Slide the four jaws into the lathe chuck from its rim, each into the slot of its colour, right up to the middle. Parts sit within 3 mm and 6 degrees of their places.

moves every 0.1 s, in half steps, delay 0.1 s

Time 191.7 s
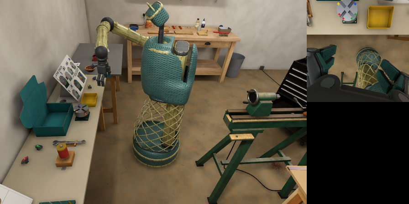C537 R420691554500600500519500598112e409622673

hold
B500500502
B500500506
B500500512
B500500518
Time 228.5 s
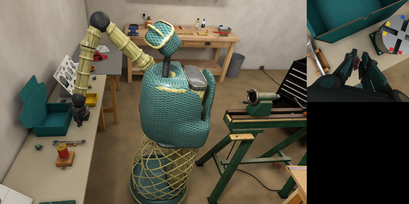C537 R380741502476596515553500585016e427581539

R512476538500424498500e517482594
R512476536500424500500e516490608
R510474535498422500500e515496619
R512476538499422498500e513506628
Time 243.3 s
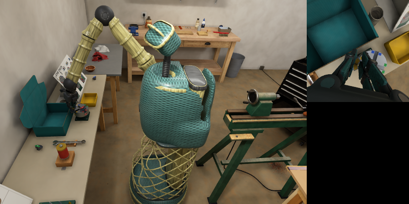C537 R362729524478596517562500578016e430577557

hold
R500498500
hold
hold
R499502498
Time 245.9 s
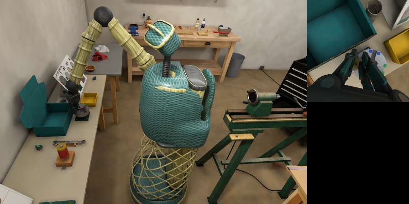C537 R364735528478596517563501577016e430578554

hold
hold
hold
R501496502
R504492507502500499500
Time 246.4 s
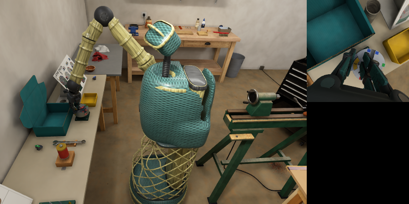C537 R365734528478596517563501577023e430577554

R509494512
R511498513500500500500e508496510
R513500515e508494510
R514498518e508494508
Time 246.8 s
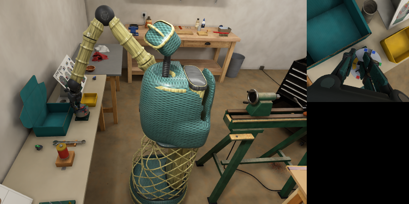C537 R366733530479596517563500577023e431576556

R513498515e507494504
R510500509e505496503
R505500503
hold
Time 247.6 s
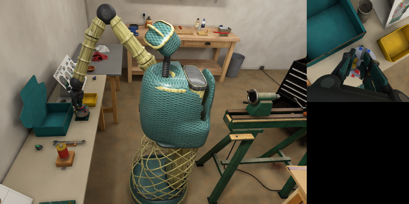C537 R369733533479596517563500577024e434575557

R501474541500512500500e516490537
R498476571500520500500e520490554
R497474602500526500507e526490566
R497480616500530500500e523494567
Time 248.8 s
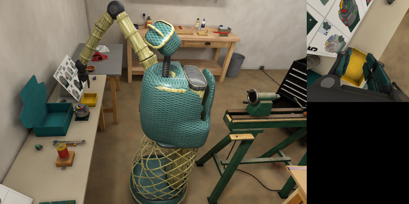C537 R367729598491596526595500532042e442576593

R496520620502528500500e496528552
R496522620502528500500e496532552
R497522618502528500500e496534552
R497520616502528500500e496534552
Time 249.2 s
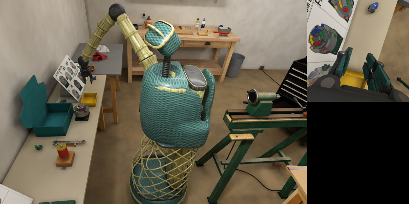C537 R366733624497596527599500511042e442582606

R497520616502528500500e496538552
R497522618502528500500e496542552
R497522618502526500500e498544553
R497520618502526500500e498546553
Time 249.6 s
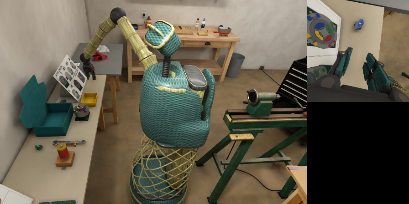C537 R365738650503596527599500490042e441591619

R498520615502526500500e497548549
R499518602502524500500e496546542
R498514588502522500500e496542536
R498508561501516502500
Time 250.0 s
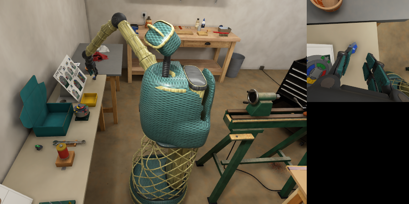C537 R365743674509596526596499471042e441602630

R500504533501508502500
R499500512
R499498504
hold
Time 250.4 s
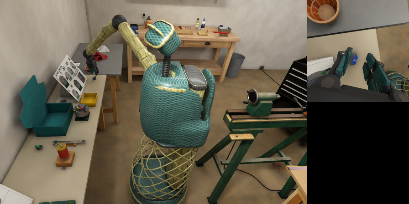C537 R365744682509596525594500466042e441606634

hold
hold
hold
hold
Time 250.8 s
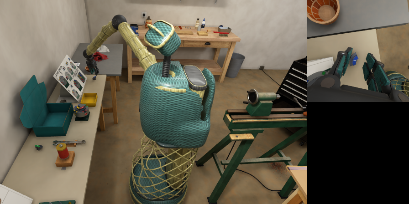C537 R365744682509596526594500466042e441606634

hold
hold
R500512500500508500485
R498526500500514498500
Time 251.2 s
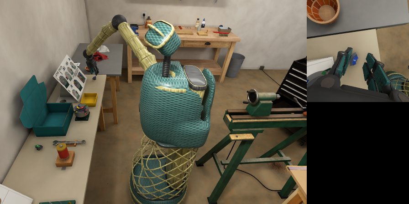C537 R365744682509596526594500465042e441606634

R498534501500510498500
R498532501500506500500
R500524498
R501512496
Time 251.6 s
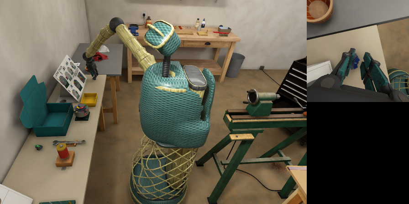C537 R364752682512596525591499458027e436611634

R500506498
hold
hold
R500498498500500500473
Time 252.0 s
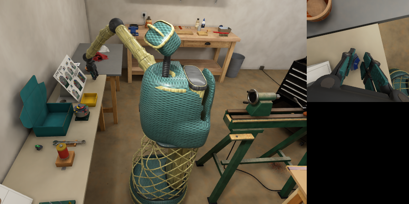C537 R364753682512596525591500458027e435613634

hold
hold
hold
hold
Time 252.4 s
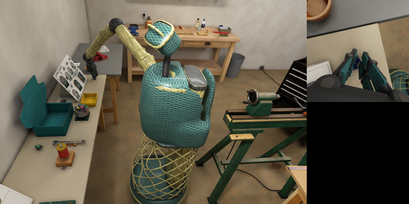C537 R364753682512596525591500458016e435612633

R500492498e509498506
R500482498
R502470500
R500462498
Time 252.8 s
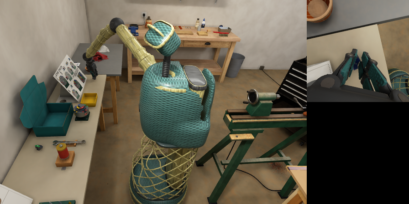C537 R364752682512596525591499458016e436612634

R499462496
R500468498
R502482500
hold
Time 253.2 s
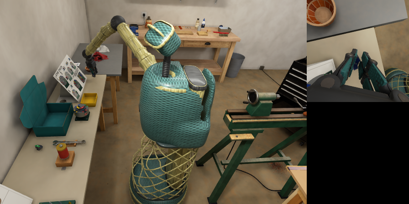C537 R364744682512596525591500458016e439608633

R500498498
hold
hold
hold
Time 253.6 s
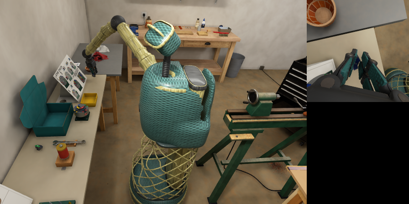C537 R364744682512596525591499458016e439607633

R501492486
R500486465500502500500e501484486
R501478434500504500500e499468471
R503472408500504500500e494456454
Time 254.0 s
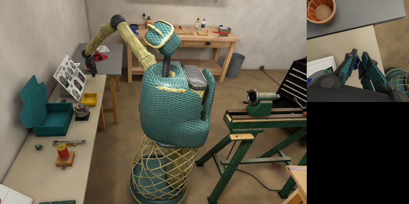C537 R364743679512596525591500458016e439605631

R501470389500504500500e491452440
R504472378500506500500e490456438
R503476373500506500500e488458436
R503480375498506500500e487462433
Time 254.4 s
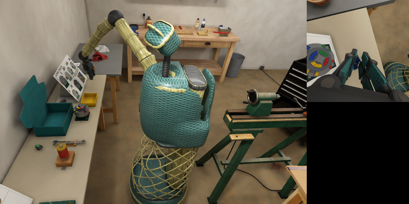C537 R365738657513596525589500455016e437595619

R503486382498506500500e487466433
R502486379498506500500e489468432
R503484375500506500500e490470430
R503482373500506500500e490474430
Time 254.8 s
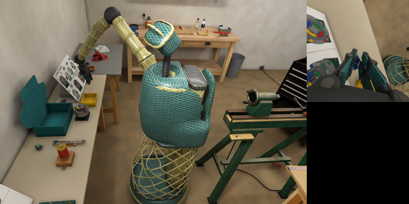C537 R365734627513596524587500451016e434587603

R503484375498506500500e490476428
R500486377498506500500e492480428
R500488377e492482430
R500486377498504500500e492484428
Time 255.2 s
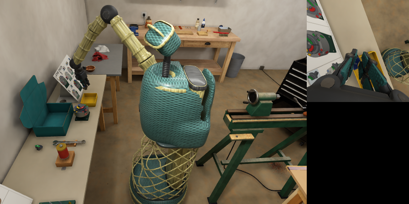C537 R366731600514596524585500447016e432582586

R501486375498506500500e494488431
R497490374500506500500e494492431
R492494377500506500500e490496430
R490496378498506500500e488502429
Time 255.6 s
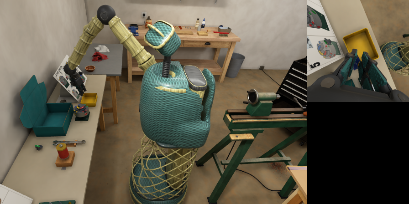C537 R366729573515596524583501444016e430579570

R487500388498506500500e486506437
R485504406498506501500e485510449
R488504436e489510467
R492502463e494508482
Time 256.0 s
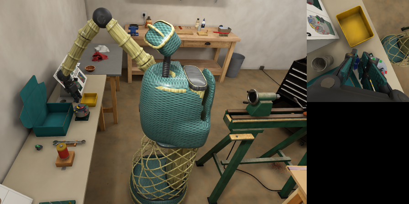C537 R364729553516596523581500441016e427580555

R496500483500502500500e496504493
R497500493500502500500
hold
hold
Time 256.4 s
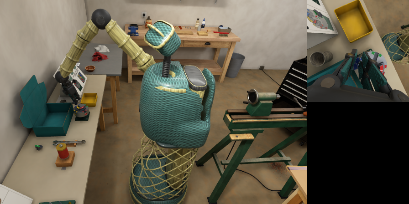C537 R363730547516596522580500440016e426581552

hold
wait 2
R498500501
R495502503
R495508503
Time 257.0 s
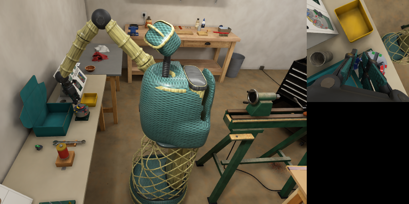C537 R363730547516596522580500440016e426581553

R498512500
R503510497
R505508495
R507506496
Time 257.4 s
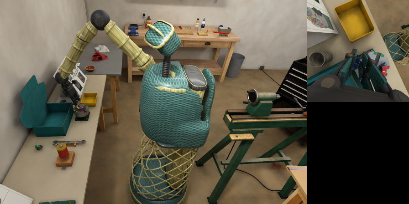C537 R362732548517596522580500440016e425582552

R505504495
R505502497
R505502497
R505504497
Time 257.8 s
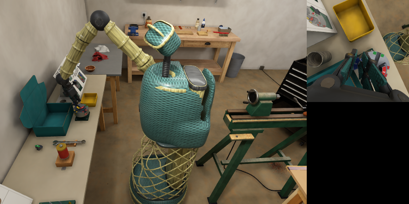C537 R363733547516596522580501440016e425583551

R505504497
R505502495
R503500497
R503500497
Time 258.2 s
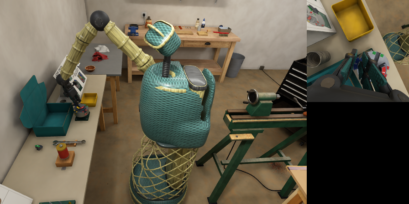C537 R364734546516596522580500440016e424583551

hold
hold
hold
R505498495
R511496490
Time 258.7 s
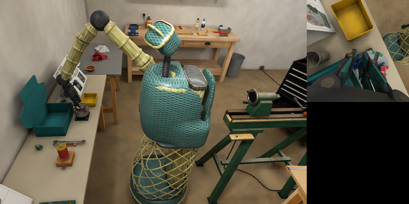C537 R364734546516596522580500440016e424583550

R513496489
R511498490502500500510
R506500493500500500508
hold
